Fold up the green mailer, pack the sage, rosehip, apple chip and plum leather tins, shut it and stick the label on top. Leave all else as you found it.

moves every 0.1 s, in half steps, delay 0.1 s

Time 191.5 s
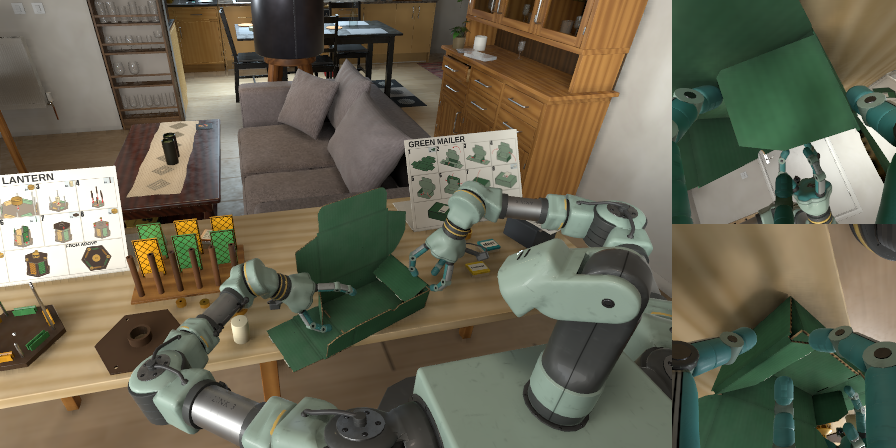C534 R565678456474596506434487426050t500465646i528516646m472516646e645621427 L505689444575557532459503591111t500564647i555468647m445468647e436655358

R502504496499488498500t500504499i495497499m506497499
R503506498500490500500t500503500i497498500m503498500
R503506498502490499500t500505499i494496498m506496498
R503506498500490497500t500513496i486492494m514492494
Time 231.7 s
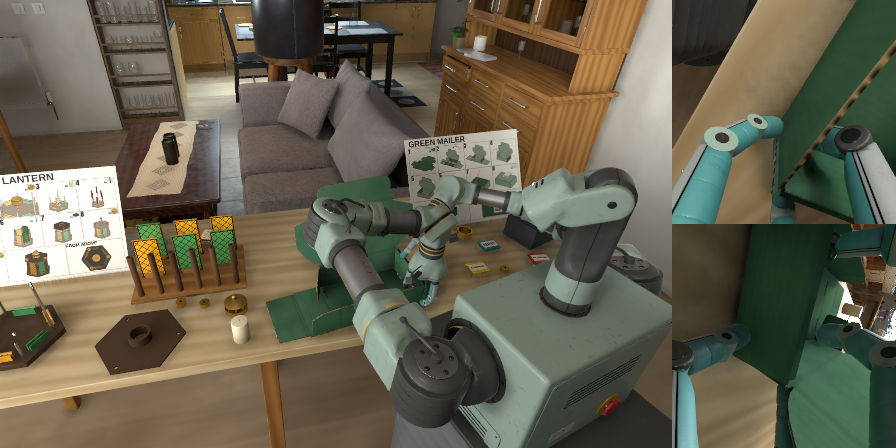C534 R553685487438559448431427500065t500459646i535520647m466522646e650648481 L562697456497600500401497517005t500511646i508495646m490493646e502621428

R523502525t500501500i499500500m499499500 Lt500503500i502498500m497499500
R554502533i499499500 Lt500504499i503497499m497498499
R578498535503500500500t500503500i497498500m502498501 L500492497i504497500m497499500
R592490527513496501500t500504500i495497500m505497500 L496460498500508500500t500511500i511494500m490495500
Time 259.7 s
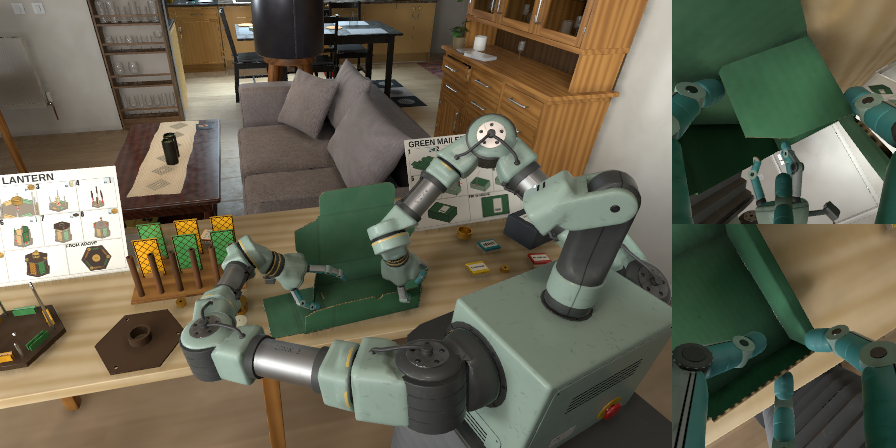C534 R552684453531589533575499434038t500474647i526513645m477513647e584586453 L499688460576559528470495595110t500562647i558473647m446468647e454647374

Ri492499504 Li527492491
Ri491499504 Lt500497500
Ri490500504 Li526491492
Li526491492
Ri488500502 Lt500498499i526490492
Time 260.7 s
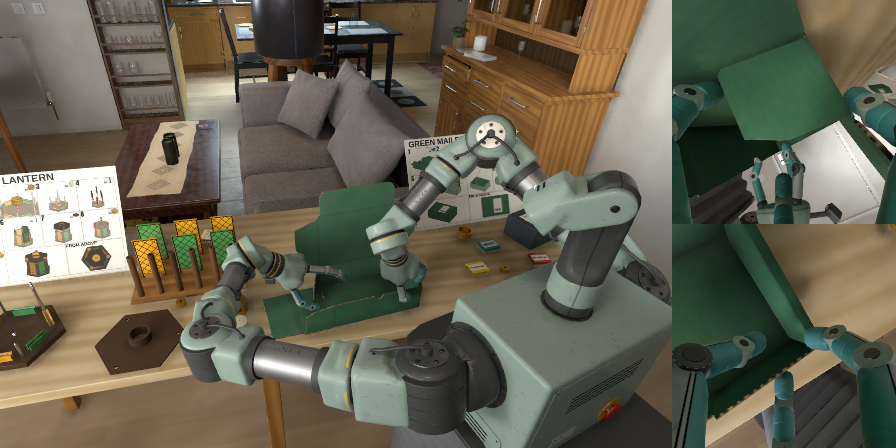C534 R552684454532589534575498434038t500474647i526513647m477513647e583586453 L499688460576559528470493595110t500562646i557471646m446468647e454648374

R505488496499500506500t500497500i487502500m498501500 Lt500500501i524488493
R502464496500506507500i488503499 Lt500501500i524488493
R497448500498520514500t500497500i491504498m497502500 Li524489493
R493448508497544527500i504501499 Li524489493
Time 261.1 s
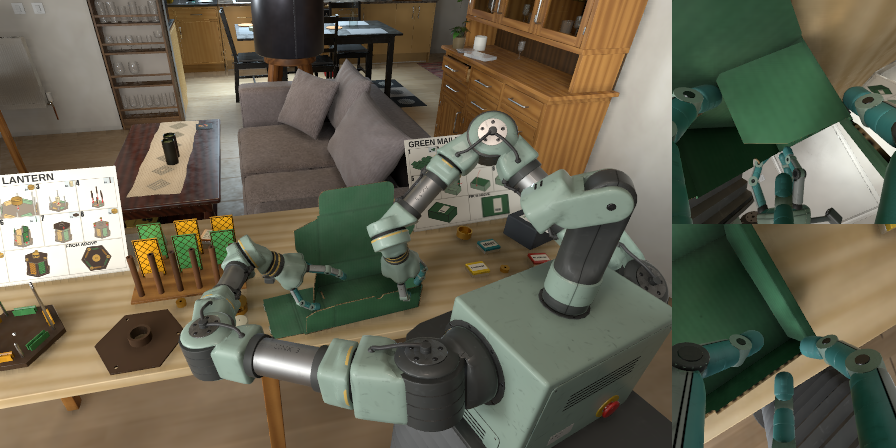C534 R552681453531589533574499433036t500471647i516515648m476514647e584584452 L499688461576559528470494595110t500562647i556468646m446468647e453647374

R487466517496566538500t500497500i511501499m497502500 Lt500501500
R486482525495578544500t500498500i511500500m498501500
R484490529493584545500t500497500i509501500m497501500
R484490529493584545500i505501500m498501500
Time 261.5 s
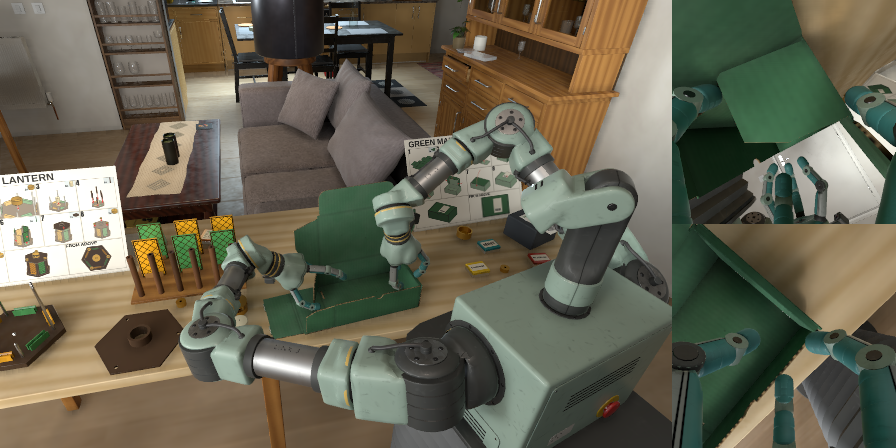C534 R549675456522595521544510411045t500468647i525515647m473516647e593582457 L499688460576559528470493595111t500563647i556469646m446468647e453647373

R485492526493584545500t500498500i504502500m498501500 Li523489494
R485496526495584544500
R483500525495584541500t500498500i502501500m498501500
R482504526494588529500 Li523488494
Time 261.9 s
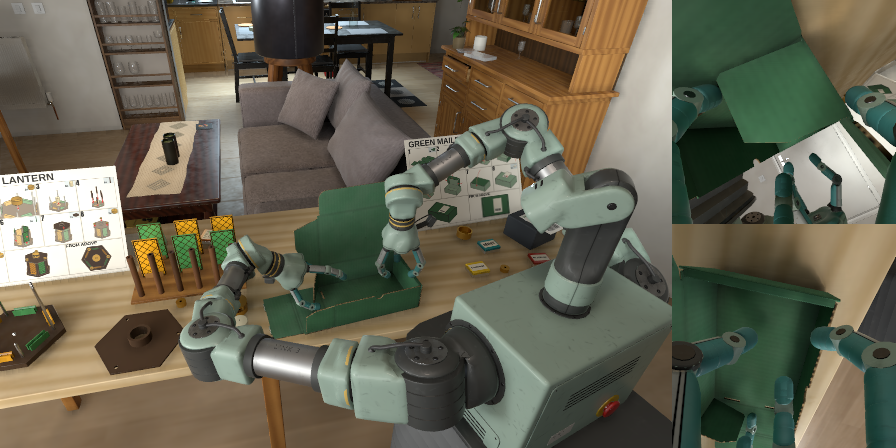C534 R545675460504599511492511401052t500466647i530517647m471517647e605586465 L499688460576559528470493595111t500563647i556469646m446468647e453647373

R479506525493590520500t500498500i501501500m498501500
R478512524490594510500e490526510 Li522488494
R479516523489594505500t500498500i502501500m498501500e480526507
R483520520488594501500
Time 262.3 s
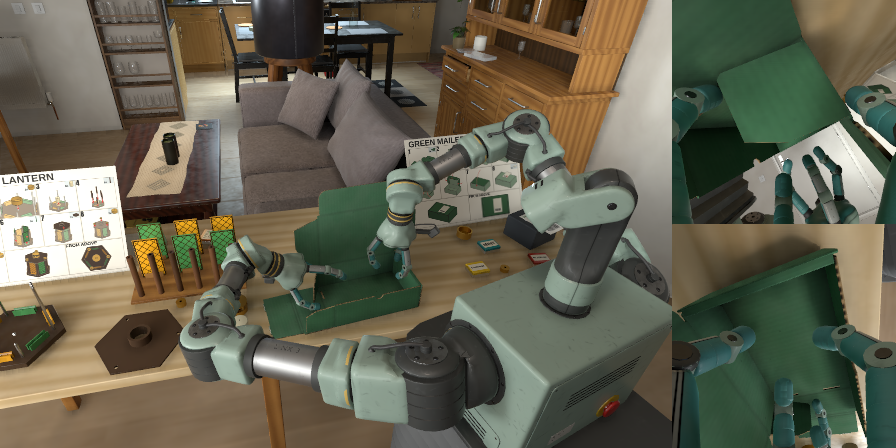C534 R541677465497600506436503423056t500464647i531518647m469518647e607591469 L499688460576559528470493595111t500563647i556468647m446468647e453647373

R483526517488590501500m499501500
R483540517491578502500
R485560513491560502500
R492586509496536501500 Li522488493
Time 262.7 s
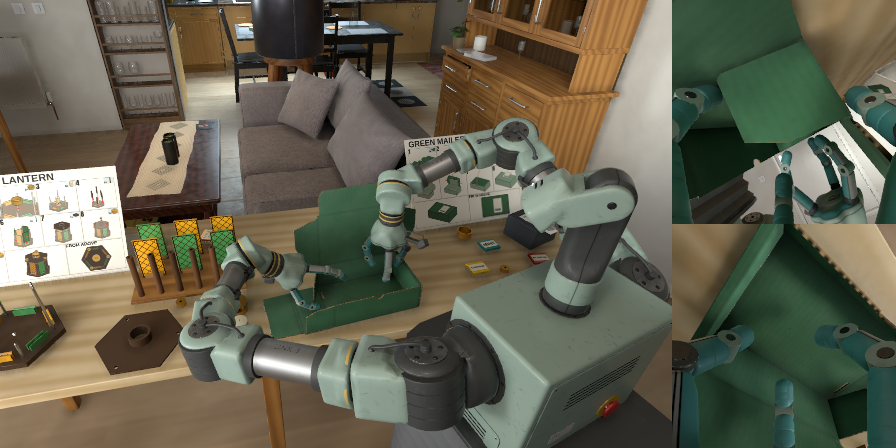C534 R538683468499600501408499462058t500463647i532519647m468519647e604597471 L499688460576559529470493595111t500563647i555468647m446468647e453647373

R496598505
R500592500
R500566500
R504540499
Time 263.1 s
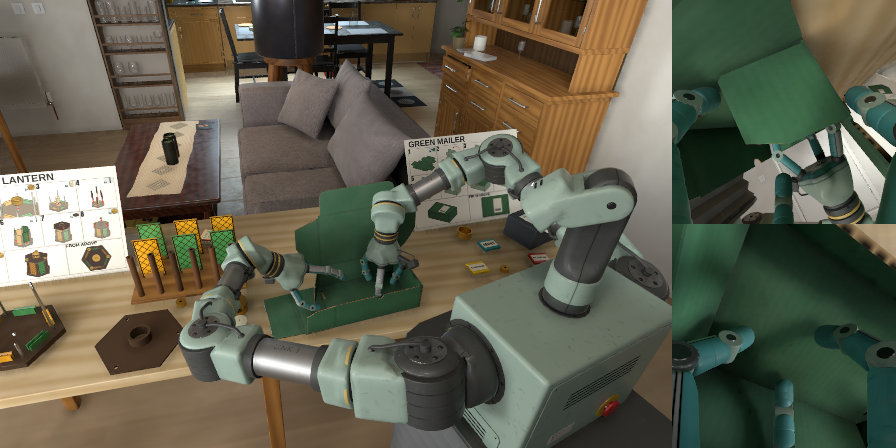C534 R536697468499600500405499469058t500464647i532519647m468519647e601605473 L499688460576559528470493595111t500563647i555466647m446468647e453647373

Rt500498500 Li523491494
hold
Rt500498500
Ri501501500
Rm499501500 Li523491494
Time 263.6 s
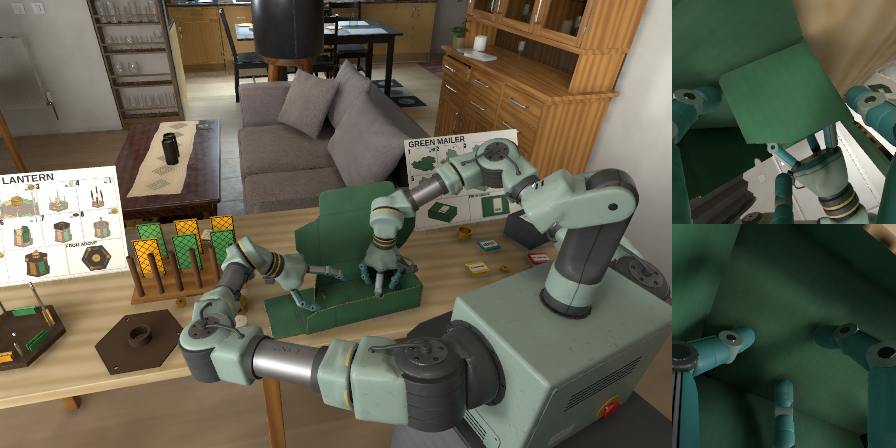C534 R536699468499600500405500469058t500463646i532518646m468518646e599608473 L499688460576559528470493595111t500563647i555467647m446468647e453648373

Rt500497500
Li523492494
R508512501i501502501 L505514496
R510512500500498503500 L508514494
R519512496500496503500 L516516488500498500500
R528512492500494503500i501502502 L527516480500494500500
R543512484500492503500t500496501i502502502 L540518470500492497500i522491494
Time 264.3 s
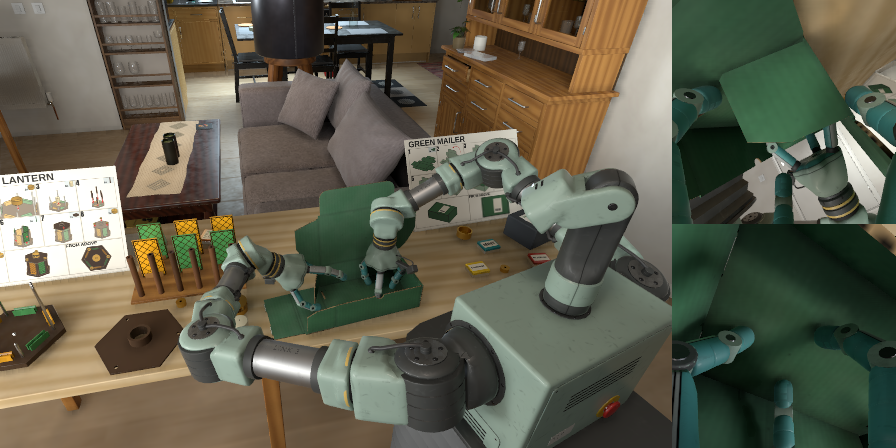C534 R536699468499600501405500468058t500463646i532518646m467518646e599608473 L499688460576559529470493595111t500563647i555468647m446468647e453647373

R552512479500490503500m500502501 L552518462500490497500
R559514476498490501500 L559518455500488497500
R559514476498490501500i504501502m501500500 L560518453500488497500t500498500i523487494
R555514477498490501500i505501502 L557518456499488496500t500497500
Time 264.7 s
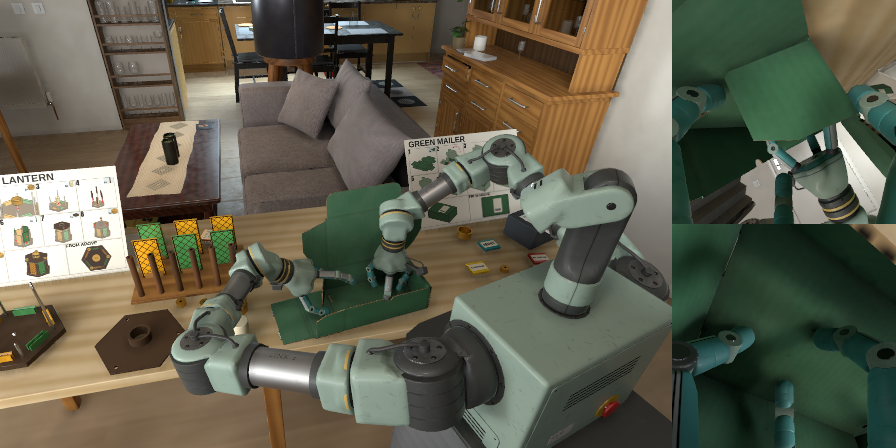C534 R543699465499600501407499462058t500463646i530519646m467519647e606605475 L507688454573559534464492593110t500566646i554471646m446468647e451648365

R550514481498490501500t500495501 L549518462499490496500i523486493
R539514486i506501502 L540518470t500496500i524485493
R530514490498496501500m500499500 L529516479499496496500
L519516486t500496500i526485493
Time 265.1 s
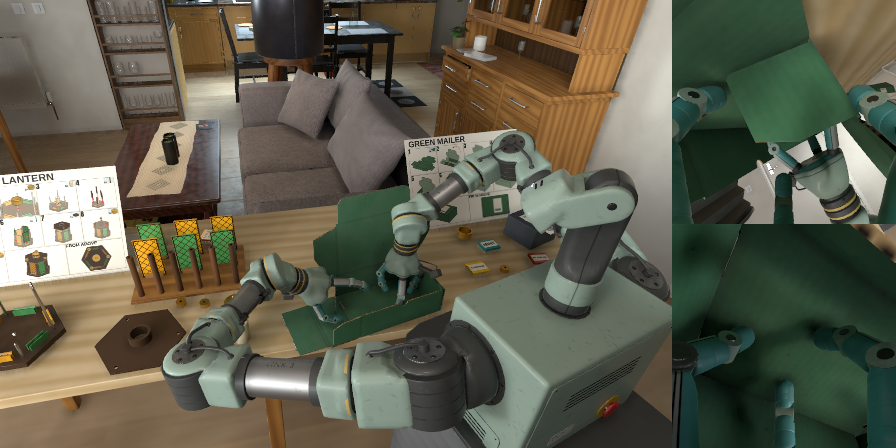C534 R549699462499600500409499458058t500463646i530519646m467519647e609604476 L513689450572559537459492591109t500565646i553471646m446468647e450649361

Rt500494501i507502502m500499500 L513512491t500495500i525485493
L505506494t500495501i526484493
Ri507502502 L492502493t500496501i507496500m500501500
Ri508502502 L471502487t500492501i492504501m508505501
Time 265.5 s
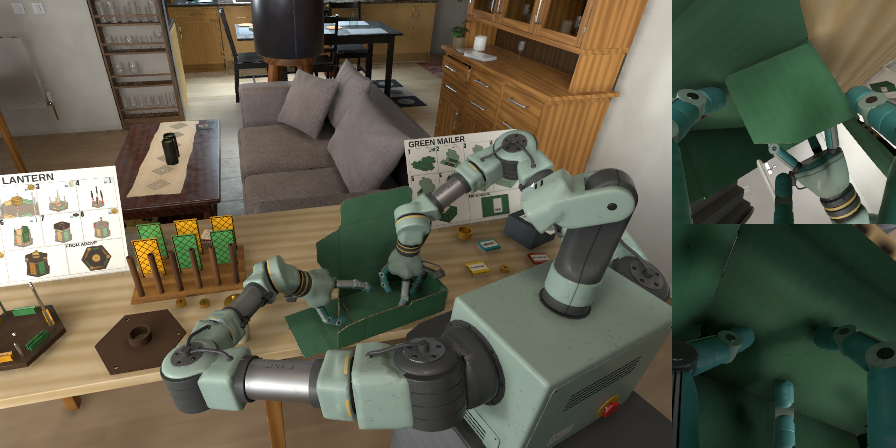C534 R550699461499600500410499457058t500463646i531518646m467519647e610604476 L514689449572559538459492591109t500564646i553470646m446468647e450649360

L449504481t500487500i483510500m515509500
Rm500499500 L435502476t500484500i481513499m518510500
Rt500494501 L437498474499496498500t500486499i483511497m515509498
Ri509503502 L449498475494490502500t500504500i509495500m494496499
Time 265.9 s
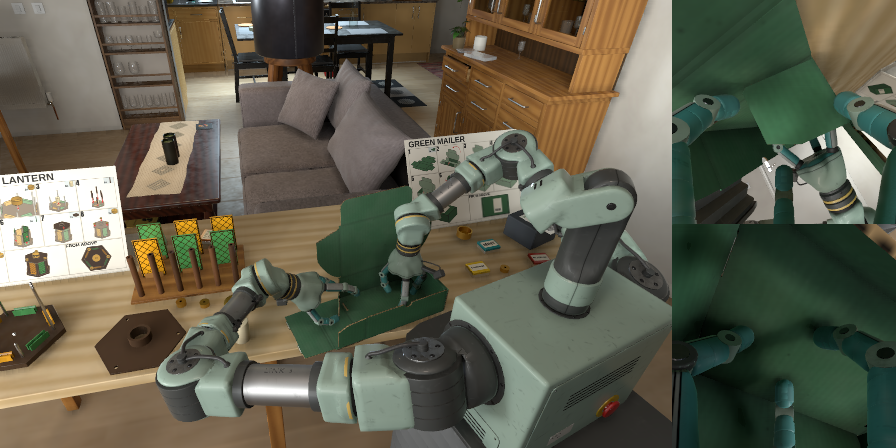C534 R550699461499600500410499457058t500463646i531518646m468519646e610604476 L507689446573558537459493591080t500552647i539477647m458476647e450649356

Rt500494501 L464496474487484502500t500505500i512493501m492495500
L475496476482478503500i511493501
Rt500493501 L481496477480474503500t500498500i501499500m499500500
Ri510503502 L486496478478472504500
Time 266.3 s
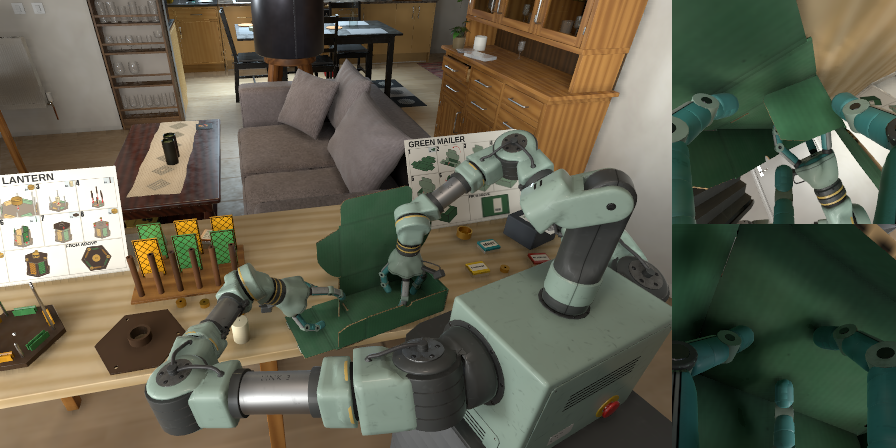C534 R550699461499600500410499457058t500463646i531518646m468519646e610604476 L499689442569561540451498587087t500552647i545474647m456474647e448646349

L488496477478472504500t500499500i500500499
Ri510504502 L491496477478472504500t500496499i495503499m506503499
L490498480478472504500t500498500i499501500m501501500
Ri511504502 L495498486476472505500t500499500m501500500
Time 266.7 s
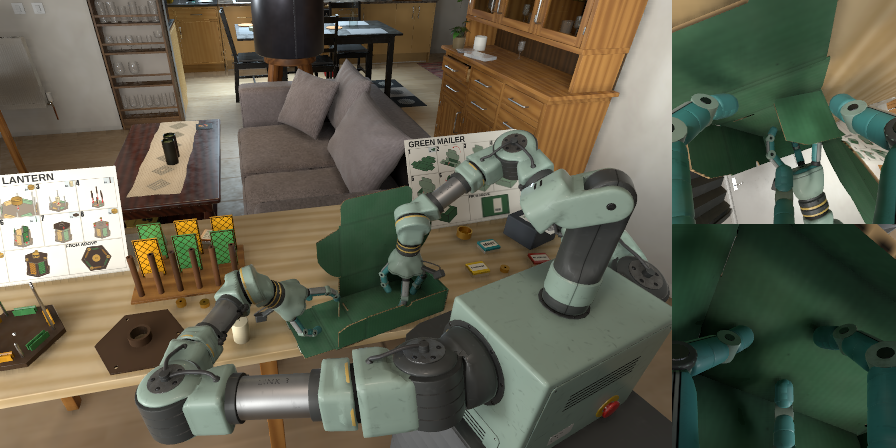C534 R550699461499600500410499457058t500463646i531518646m468519646e610604476 L496689438561567542438508578083t500550646i543475646m457475647e448643344

L497500492478472504500t500495500i494503500m505503500
Ri511505502 L499502498480476503500t500498500i498501500m502501500
Rt500493501 L500502503482478503500t500495500i496502500m504502500
Ri511505502 L502504509485482503500t500495500i496503500m504502500
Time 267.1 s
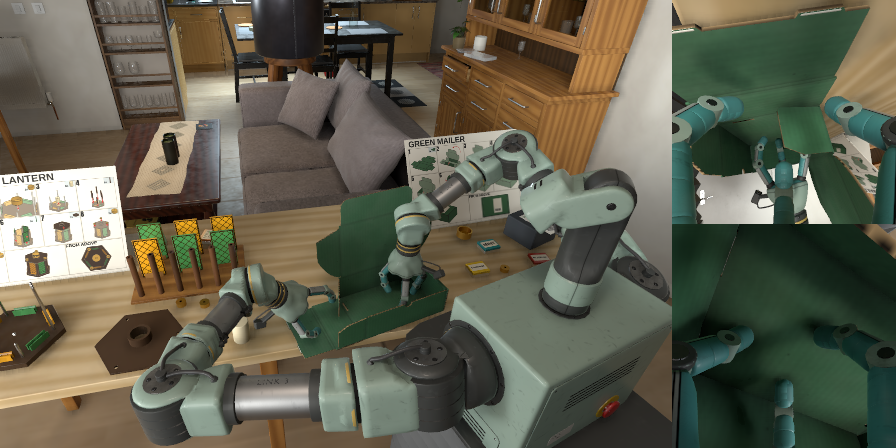C534 R550699461499600500410499457058t500463646i532518646m468519646e610604476 L494690436553574543426516565074t500546646i539477646m461478647e447640343

Rm499500500 L504504512485482503500
L506506515487482502500t500495500i496502500m504503500
L507506520487482502500t500495500i496502500m504503500
Rm499500501 L508506521487482502500t500495500i496502500m504503500e500492534
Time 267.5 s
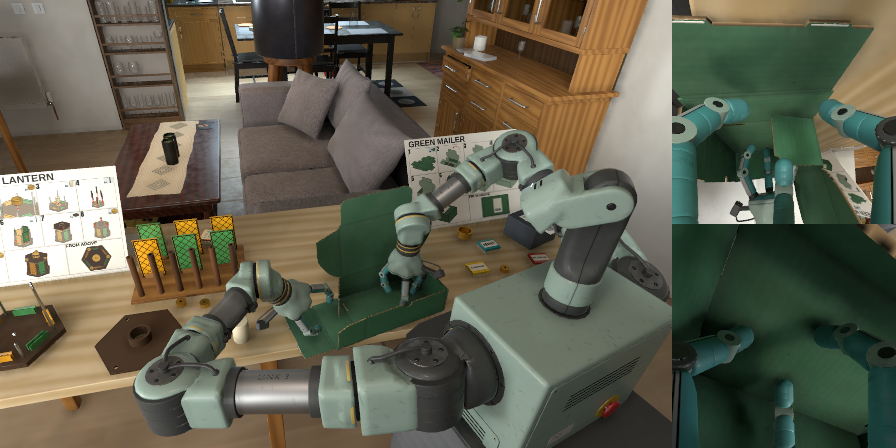C534 R550699461499600500410499457058t500463646i532518646m468519646e610604476 L494691438547578541419520555065t500540646i535480647m465480647e447640346

Ri511505503 L508506521485482503500t500495500i496502500m504502500
L508506521485482503500t500495500i496502500m505502500
Rt500492502i511506503 L507504520487484502500t500499500i498501500m502501500
Rt500492501 L505502514t500495499i492504498m508504498
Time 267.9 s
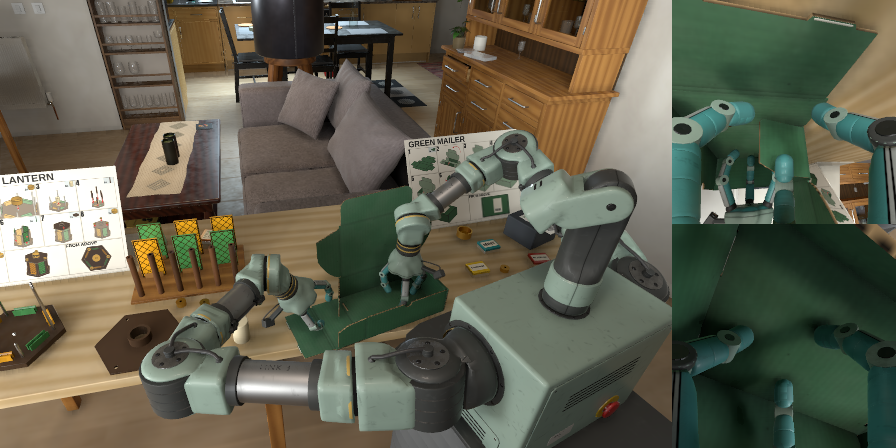C534 R550699461499600500410499457058t500463646i532518647m468518647e610604476 L495693441541582539413523544053t500534646i531482647m470482647e448638352

Ri512506502 Lt500499500i499501500m501501500
Rt500492501 L503498500498498501500t500494499i494504498m507504498
Lt500501501i502499501m498499501
Ri512507502
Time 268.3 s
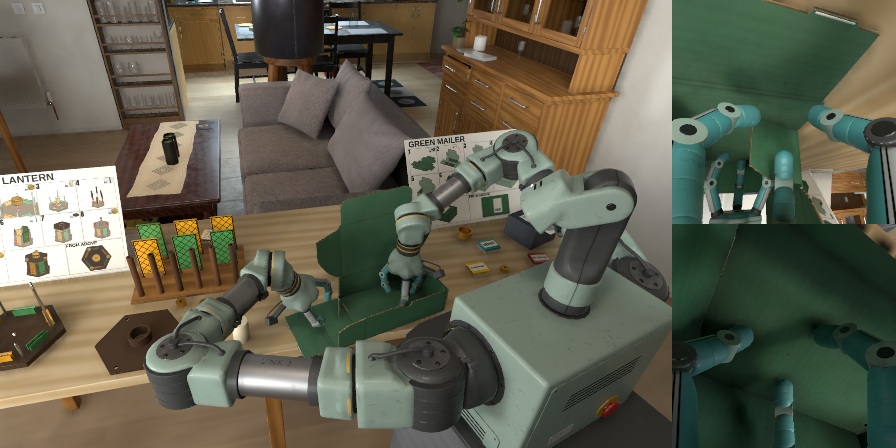C534 R550699461498600500410499457058t500462647i532518647m468518647e610604476 L495693443539584538411524539044t500531646i527485646m474485646e448638355

Rm499501500
L503498500
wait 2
L503500500
Ri511507502m499501500
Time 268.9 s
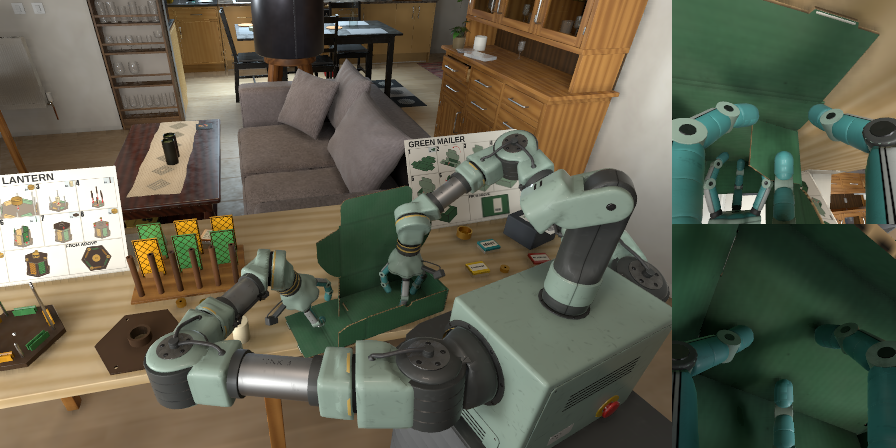C534 R550699461499600500410499457059t500463647i533518647m467519647e610604476 L495693443539584538411524539048t500532647i528484647m472484647e448638355

hold
hold
L528492502496500498500
Ri511508502 L552488504492500499500
L573486508492498499500
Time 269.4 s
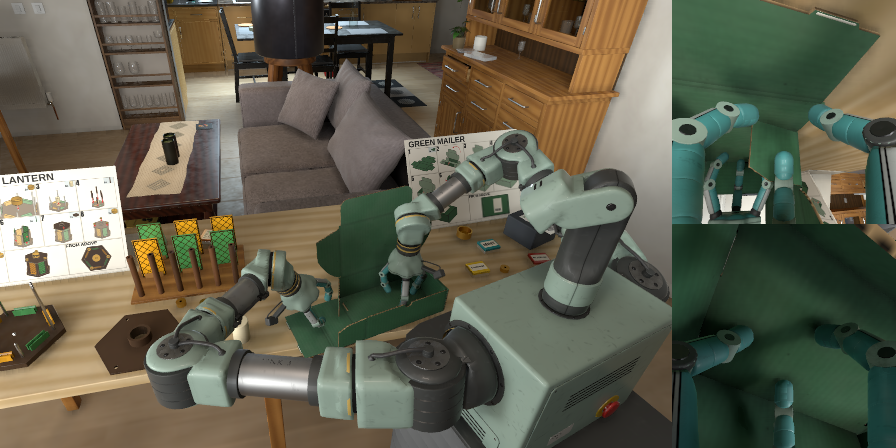C534 R550699461499600500410499457059t500463647i533518647m467519647e610604476 L497693443540584537411525538048t500532647i528484647m472484647e448638358

L575490512494492502500
L568494512495476504500
L559494513494458505500
L551494512494440505500
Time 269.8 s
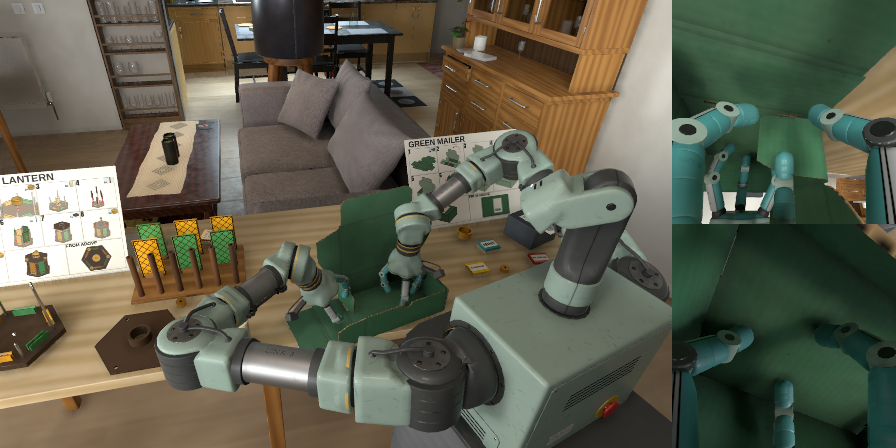C534 R550699461499600500410499457059t500463647i533518647m467519647e610604476 L507692445537586536409526533048t500532647i528484647m472484647e449638364

Ri511508501m500500499 L547494513492430506500
L543494515494426505500
Rm501500500 L543494521492424503500e536496593
Ri509507502 L540496530494424502500e546492603
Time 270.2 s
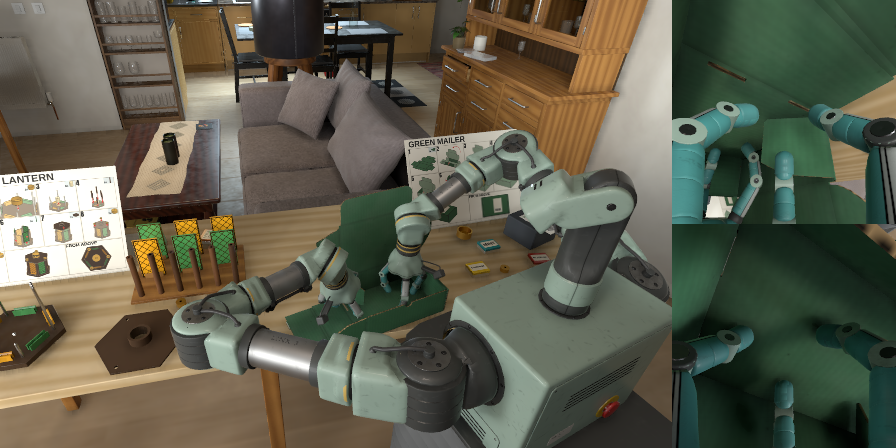C534 R550699461499600500410499457061t500463646i534520646m467519646e610604476 L515692447520588543403523496048t500532647i528484647m472484647e452638374

Rt500500501i499500500m503499500 L538496534496428501500
Rt500505499i492496499m507496499 L526498528498450501500m499499500
Rt500509498i488493497m510494497 L513498515498474501500
Rt500506498i490493498m507496498
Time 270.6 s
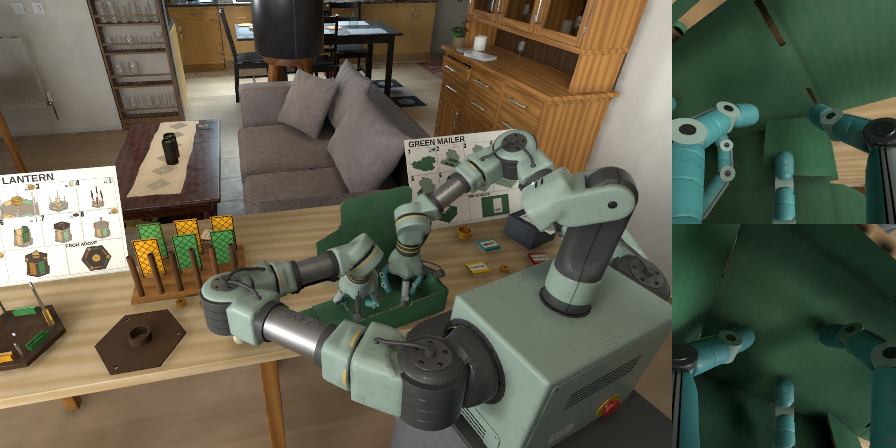C534 R551699461499600500410499457058t500464646i535521646m470518646e610604476 L520691452501590544412522457048t500532647i528484647m472484647e460637391

Rt500502500i494495500m501499500 L500498497500502500500
Rt500498501i501500501m497502501 L491498487502526499500
Rt500497501i503501501m495502501 L478500474504552499500
Rt500496501i503502501m495502501 L466500468504572499500
